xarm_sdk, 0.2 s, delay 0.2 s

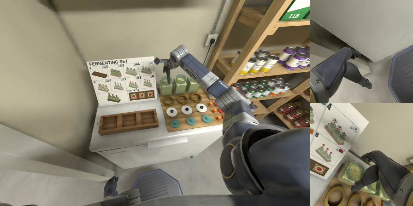R 667 -246 1015, -1 0 -100, 100 -9 -1, 96, tips 15 -12 123, 21 106 124, 4 106 125, -13 107 122, -28 104 102. L 171 236 521, 0 0 -100, -100 1 0, 96, tips 15 12 123, 21 -106 124, 4 -106 125, -13 -107 122, -28 -104 102. Base. Head -14 52. Camera 107 -20 1482, 60 -15 -79, -25 -97 0
right.set_servo_cartesian([667.3, -246.4, 1014.9, -179.7, 0.0, 84.6])
right.set_gripper_position(850)
right.move_thumb(15.0, -12.1, 123.1)
right.move_index(21.1, 105.7, 124.2)
right.move_middle(4.0, 106.3, 125.3)
right.move_ring(-12.5, 106.7, 121.6)
right.move_little(-28.1, 104.4, 102.2)
left.set_servo_cartesian([171.3, 236.2, 520.8, -179.9, 0.1, -90.4])
left.set_gripper_position(850)
left.move_thumb(15.1, 12.0, 123.1)
left.move_index(21.1, -105.7, 124.2)
left.move_middle(4.0, -106.2, 125.3)
left.move_ring(-12.5, -106.9, 121.5)
left.move_little(-28.1, -104.4, 102.2)
base.move(0.0, 0.0, 0.0)
head.move(-14.3, 51.6)

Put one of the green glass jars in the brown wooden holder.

right.set_servo_cartesian([667.1, -247.0, 1001.6, -179.8, -0.1, 85.1])
right.move_thumb(14.9, -12.0, 123.1)
right.move_index(21.1, 105.6, 124.3)
left.set_servo_cartesian([171.4, 236.3, 520.7, -179.8, 0.2, -90.4])
head.move(-14.2, 51.6)
